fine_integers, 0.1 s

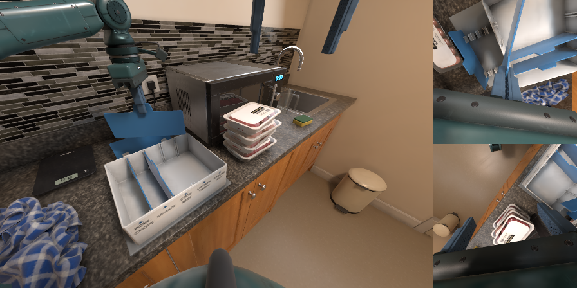R 401 -114 1314, 0 0 -100, 0 100 0, 110. L 516 229 1156, 1 -1 -100, -99 -12 -1, 3. Base. Head 1 37. Camera 116 2 1324, 80 2 -60, 2 -100 0
40091,-11389,131436,-2,-31415,-3,11000,51612,22886,115562,23503,-20827,248,252,0,0,0,227,6382

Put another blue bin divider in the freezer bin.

40088,-11389,131439,2,-31419,-1,11000,49862,20848,115562,20880,-23431,244,0,-6,-11,-1,223,6361
